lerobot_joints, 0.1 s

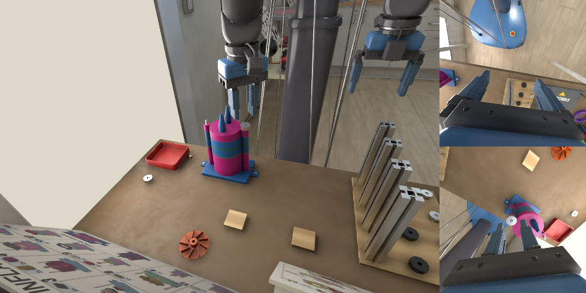R joints -19 -7 115 0 -108 158, 369 -117 202, 0 -1 -100, 66 -75 0, 33. L joints -19 -35 137 0 -102 19, 212 171 213, 0 0 -100, 0 100 0, 94. Torso joints 822. Base. Camera 830 22 462, -73 -33 -60, -36 93 -8
{"right_j1.pos": -18.9, "right_j2.pos": -6.8, "right_j3.pos": 115.0, "right_j4.pos": -0.2, "right_j5.pos": -108.5, "right_j6.pos": 157.7, "right_grip.pos": 36, "left_j1.pos": -18.7, "left_j2.pos": -35.2, "left_j3.pos": 136.9, "left_j4.pos": 0.0, "left_j5.pos": -101.7, "left_j6.pos": 18.7, "left_grip.pos": 100, "t1.pos": 821.8, "forward.pos": 0.0, "left.pos": 0.0, "turn_left.pos": 0.0}

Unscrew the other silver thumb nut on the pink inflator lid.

{"right_j1.pos": -19.4, "right_j2.pos": -7.8, "right_j3.pos": 111.7, "right_j4.pos": 0.0, "right_j5.pos": -103.8, "right_j6.pos": 166.7, "right_grip.pos": 36, "left_j1.pos": -18.6, "left_j2.pos": -35.2, "left_j3.pos": 136.9, "left_j4.pos": 0.0, "left_j5.pos": -101.7, "left_j6.pos": 18.6, "left_grip.pos": 100, "t1.pos": 821.8, "forward.pos": 0.0, "left.pos": 0.0, "turn_left.pos": 0.0}
